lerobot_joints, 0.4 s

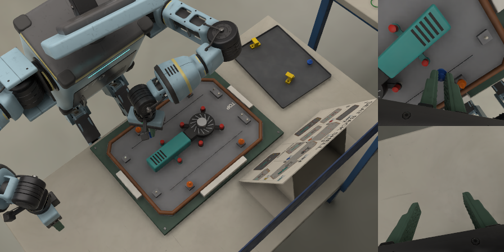R joints 122 83 -87 119 -85 98 -52, 392 -421 137, 0 0 -100, -100 2 0, 70. L joints 127 11 -98 116 98 -80 49, 349 -13 95, 0 0 -100, -80 -60 0, 11. Torso joints 419. Base. Camera 999 -371 1438, -38 31 -87, 67 74 -3
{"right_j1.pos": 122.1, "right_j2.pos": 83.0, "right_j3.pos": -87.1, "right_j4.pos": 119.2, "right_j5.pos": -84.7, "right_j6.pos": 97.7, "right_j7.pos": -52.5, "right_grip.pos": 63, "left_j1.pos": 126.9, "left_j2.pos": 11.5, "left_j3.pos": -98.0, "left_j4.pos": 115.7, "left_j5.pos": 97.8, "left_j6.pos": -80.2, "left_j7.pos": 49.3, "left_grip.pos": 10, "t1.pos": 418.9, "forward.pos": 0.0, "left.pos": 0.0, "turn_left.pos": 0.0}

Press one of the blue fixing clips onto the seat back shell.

{"right_j1.pos": 122.0, "right_j2.pos": 83.0, "right_j3.pos": -87.2, "right_j4.pos": 119.2, "right_j5.pos": -84.7, "right_j6.pos": 97.6, "right_j7.pos": -52.5, "right_grip.pos": 63, "left_j1.pos": 125.5, "left_j2.pos": -4.3, "left_j3.pos": -97.5, "left_j4.pos": 102.4, "left_j5.pos": 98.3, "left_j6.pos": -79.7, "left_j7.pos": 47.8, "left_grip.pos": 0, "t1.pos": 419.3, "forward.pos": 0.0, "left.pos": 0.0, "turn_left.pos": 0.0}
